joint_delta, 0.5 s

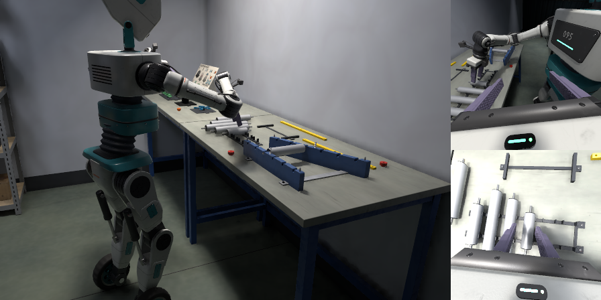R joints 61 33 -59 97 -133 91 75, 584 -168 84, 42 0 -91, -37 -91 -17, 52. L joints 47 57 -25 113 -45 84 -40, 335 122 305, -25 -88 -40, -96 19 18, 128. Torso joints 386. Base. Camera -734 -1379 523, 68 66 -32, 70 -71 1

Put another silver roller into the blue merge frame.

R451509481487468431487500
